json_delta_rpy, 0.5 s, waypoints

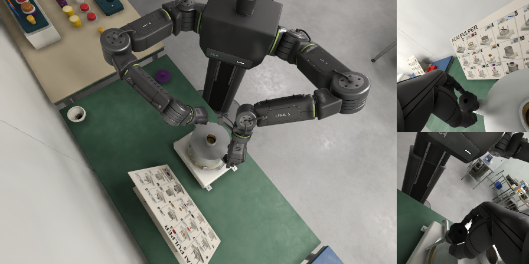R 407 -46 1027, -1 0 -100, -69 72 1, 27, tips 12 12 105, 13 67 105, 5 37 62, -8 34 55, -18 33 50. L 524 115 1029, 0 0 -100, -99 -15 0, 27, tips 13 -11 105, 13 -67 105, 6 -37 63, -8 -34 55, -18 -33 50. Base. Camera 775 11 1844, -36 -4 -93, -30 95 7

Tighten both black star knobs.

{"right": {"position": {"x": 0.7, "y": -0.4, "z": -0.1}, "rotation": {"roll": -0.4, "pitch": -0.6, "yaw": -1.5}, "grip": 0.28, "thumb": {"thumb_x": 0.0, "thumb_y": 5.0, "thumb_z": 0.0}, "index": {"index_x": 0.0, "index_y": -5.0, "index_z": 0.0}, "middle": {"middle_x": 0.0, "middle_y": 0.0, "middle_z": 0.1}, "ring": {"ring_x": 0.0, "ring_y": 0.7, "ring_z": -0.3}, "little": {"little_x": 0.2, "little_y": 0.0, "little_z": 0.2}}, "left": {"position": {"x": 0.7, "y": -1.6, "z": -1.7}, "rotation": {"roll": 0.0, "pitch": 0.1, "yaw": -1.5}, "grip": 0.28, "thumb": {"thumb_x": 0.0, "thumb_y": -5.0, "thumb_z": 0.0}, "index": {"index_x": 0.0, "index_y": 5.0, "index_z": 0.0}, "middle": {"middle_x": 0.0, "middle_y": 0.0, "middle_z": 0.1}, "ring": {"ring_x": 0.0, "ring_y": 0.0, "ring_z": -0.6}, "little": {"little_x": 0.2, "little_y": 0.0, "little_z": 0.1}}}
